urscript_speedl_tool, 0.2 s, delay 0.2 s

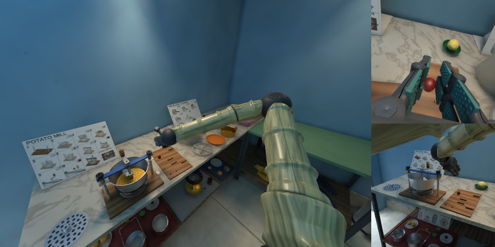R -178 471 681, -42 59 69, 85 -1 52, 20. Camera 674, 0 45 90, 100 0 0

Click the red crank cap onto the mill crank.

speedl(in_tool([0.008, -0.235, -0.137, 0.29, 0.01, -0.20]), a=5)
rq_move(255)
